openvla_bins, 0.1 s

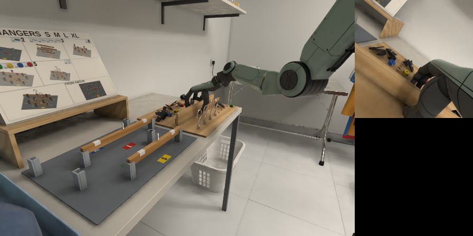R 90 -50 1005, -19 87 45, -83 -39 40, 54, tips 20 19 148, 31 93 150, 9 93 149, -13 49 80. Base. Camera 346, 2 -93 -36

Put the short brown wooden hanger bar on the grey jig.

129 124 127 128 128 128 121 128 128 128 128 128 128 128 128 128 128 128 128 128 128 128
